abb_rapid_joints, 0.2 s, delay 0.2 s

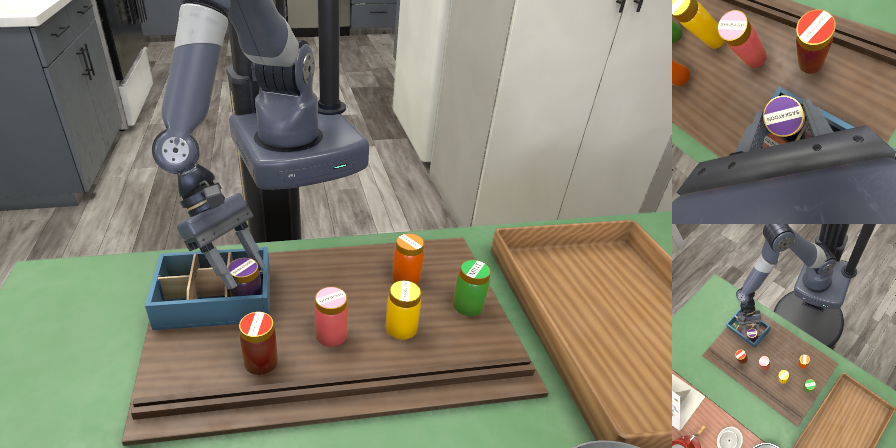R joints 42 45 98 59 40 61, 480 -214 99, 51 28 -82, 48 -88 0, 53. Torso joints 496. Base. Camera 1136 -314 662, -75 31 -58, 38 93 0
MoveAbsJ [42.0,45.1,98.4,58.7,39.8,61.4], vmax, fine, tool0;
g_MoveTo 52.9;
Set_torso [496.1];
Set_base [0.0,0.0,0.0];

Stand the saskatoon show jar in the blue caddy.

MoveAbsJ [42.1,45.1,98.4,58.7,39.8,61.5], vmax, fine, tool0;
g_MoveTo 69.9;
